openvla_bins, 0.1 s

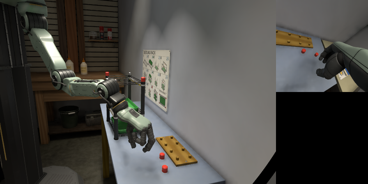R 8 216 716, 2 97 22, 92 7 -39, 34, tips 19 30 149, 31 83 150, 8 82 150, -13 49 80. Base. Camera 476, 2 -97 -23

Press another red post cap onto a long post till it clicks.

128 137 128 128 128 128 75 128 128 128 128 128 128 128 128 128 128 128 128 128 128 128
